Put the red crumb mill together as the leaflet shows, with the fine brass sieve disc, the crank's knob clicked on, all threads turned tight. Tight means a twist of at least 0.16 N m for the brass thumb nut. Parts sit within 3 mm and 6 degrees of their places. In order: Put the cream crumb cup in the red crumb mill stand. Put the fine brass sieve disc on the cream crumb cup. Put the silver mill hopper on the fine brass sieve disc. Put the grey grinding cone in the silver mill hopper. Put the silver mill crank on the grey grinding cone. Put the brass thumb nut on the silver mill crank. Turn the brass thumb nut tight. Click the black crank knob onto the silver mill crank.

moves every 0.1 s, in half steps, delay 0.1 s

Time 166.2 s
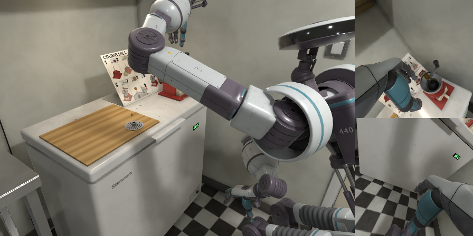C527 R572721450500600500436500577119t521486652i530630654m506630655e600653542 L501554578500600501547501412060t521483653i534402655m509402654e474539453

hold
hold
hold
hold
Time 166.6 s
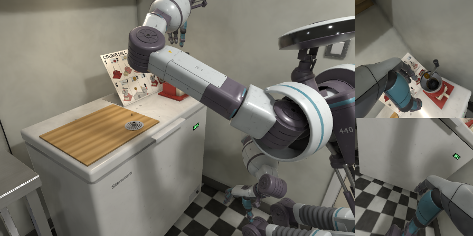C527 R573721450500600500436500577119t521486652i530630654m506630655e600653542 L501554578500600500547500412060t521483653i534402655m509402654e474538452

hold
hold
hold
hold
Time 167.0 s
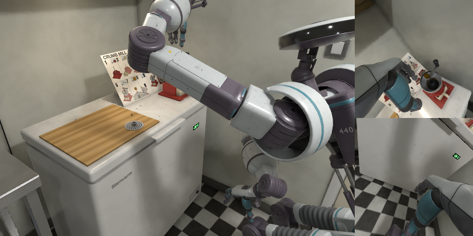C527 R573721450500600500436500577119t521486652i530630654m506630655e600653542 L501554578500600500547500412060t521483653i534402655m509402654e474537452

hold
hold
hold
hold
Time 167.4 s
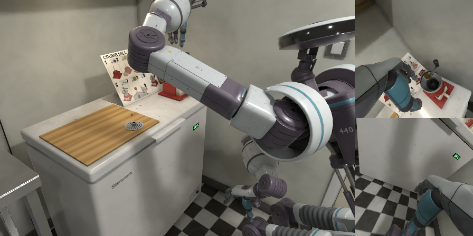C527 R573721450500600500436500577119t521486652i530630654m506630655e600653542 L501554578500600500547500412060t521483653i534402655m509402654e474537452

done
